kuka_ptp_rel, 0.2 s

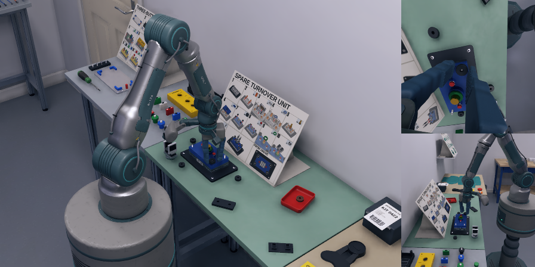R joints -2 30 127 1 23 -49, 453 19 936, 0 1 -100, -77 64 1, 29. Torso joints 260. Base. Camera -745 -1081 2218, 59 56 -58, 68 -74 -2

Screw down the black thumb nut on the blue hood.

PTP_REL {A1 0.70, A2 -0.28, A3 0.71, A4 -0.10, A5 -0.51, A6 -26.17}
